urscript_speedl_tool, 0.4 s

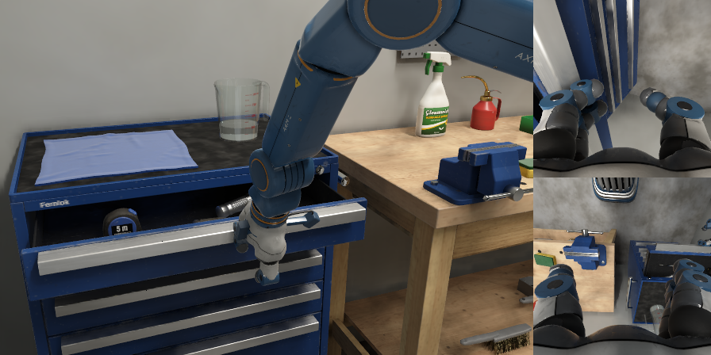R 374 45 902, 0 100 0, -93 0 -36, 115, tips 0 -72 116, 15 70 117, -15 70 117. L -14 423 756, -16 88 44, 32 47 -82, 41, tips 0 33 115, 15 -31 117, -15 -31 117. Camera 1319, 0 35 94, 100 -1 0

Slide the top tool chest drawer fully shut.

speedl(in_tool([0.000, 0.000, 0.000, 0.00, 0.00, 0.00]), a=5) # right
rq_move(0) # right
set_thumb([0.000, 0.000, 0.000]) # right
set_index([0.000, 0.000, 0.000]) # right
set_middle([0.000, 0.000, 0.000]) # right
speedl(in_tool([0.001, -0.181, 0.096, 0.00, 0.00, 0.00]), a=5) # left
rq_move(152) # left
set_thumb([0.000, 0.000, 0.000]) # left
set_index([-0.001, -0.002, 0.000]) # left
set_middle([0.000, -0.003, 0.001]) # left
